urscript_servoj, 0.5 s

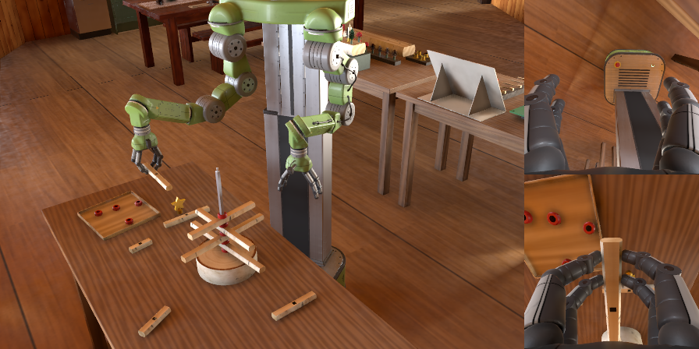R joints 26 -17 69 61 117 151 -60, 440 -377 168, 0 0 -100, -88 48 0, 20, tips 18 -17 146, 18 18 146, -18 18 146, -18 -17 146. L joints -8 -54 43 116 130 135 -132, 252 172 90, 0 0 -100, 0 -100 0, 126, tips 18 74 147, 18 -74 147, -18 -74 147, -18 74 147. Torso joints 737. Base. Camera 1846 910 1131, -76 -43 -48, -46 89 -6
servoj([0.4609, -0.2904, 1.2111, 1.0702, 2.0460, 2.6338, -1.0492]) # right
rq_move(215) # right
set_thumb([0.018, -0.017, 0.146]) # right
set_index([0.018, 0.018, 0.146]) # right
set_middle([-0.018, 0.018, 0.146]) # right
set_ring([-0.018, -0.017, 0.146]) # right
servoj([-0.1461, -0.9387, 0.7584, 2.0326, 2.2633, 2.3543, -2.3027]) # left
rq_move(0) # left
set_thumb([0.018, 0.074, 0.147]) # left
set_index([0.018, -0.074, 0.147]) # left
set_middle([-0.018, -0.074, 0.147]) # left
set_ring([-0.018, 0.074, 0.147]) # left
set_torso([0.737])
set_base([0.000, 0.000, 0.0000])

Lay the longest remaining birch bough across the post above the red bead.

servoj([0.2334, -0.1226, 1.3984, 0.7747, 1.8843, 2.8177, -1.0153]) # right
rq_move(245) # right
set_thumb([0.018, 0.002, 0.137]) # right
set_index([0.018, -0.012, 0.132]) # right
set_middle([-0.018, -0.010, 0.133]) # right
set_ring([-0.018, 0.011, 0.133]) # right
servoj([-0.1447, -0.9218, 0.7325, 2.0424, 2.2637, 2.3551, -2.3043]) # left
set_torso([0.739])
set_base([0.000, 0.000, 0.0001])
